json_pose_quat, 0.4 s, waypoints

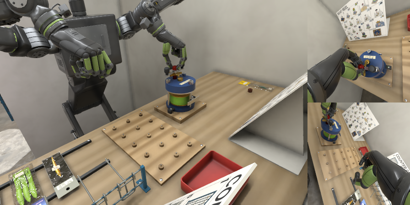R 464 -172 233, -1 0 -100, 77 64 0, 13, tips 18 27 106, 18 67 108, 6 43 74, -10 40 66, -22 39 60. L 456 158 183, 0 1 -100, -77 -64 -1, 10, tips 16 -34 124, 24 -60 125, 7 -58 125, -10 -43 56, -22 -42 51. Base. Camera 920 -343 408, -67 55 -49, 66 75 -7
{"right": {"position": [0.464, -0.172, 0.233], "rotation": [0.004, -0.426, -0.905, -0.001], "gripper": 0.013, "thumb": [0.018, 0.027, 0.106], "index": [0.018, 0.067, 0.108], "middle": [0.006, 0.043, 0.074], "ring": [-0.010, 0.040, 0.066], "little": [-0.022, 0.039, 0.060]}, "left": {"position": [0.456, 0.158, 0.183], "rotation": [0.003, -0.905, 0.425, 0.000], "gripper": 0.010, "thumb": [0.016, -0.034, 0.124], "index": [0.024, -0.060, 0.125], "middle": [0.007, -0.058, 0.125], "ring": [-0.010, -0.043, 0.056], "little": [-0.022, -0.042, 0.051]}, "base": [0.000, 0.000, 0.000]}

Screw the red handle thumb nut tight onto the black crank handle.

{"right": {"position": [0.465, -0.171, 0.233], "gripper": 0.014, "thumb": [0.018, 0.026, 0.106], "index": [0.017, 0.068, 0.108], "middle": [0.006, 0.044, 0.074], "little": [-0.021, 0.039, 0.059]}, "left": {"position": [0.458, 0.161, 0.183], "rotation": [0.002, -0.670, 0.742, 0.001], "gripper": 0.000, "thumb": [0.019, -0.048, 0.118], "index": [0.021, -0.051, 0.121], "middle": [0.007, -0.055, 0.123], "ring": [-0.011, -0.043, 0.056], "little": [-0.021, -0.041, 0.052]}}
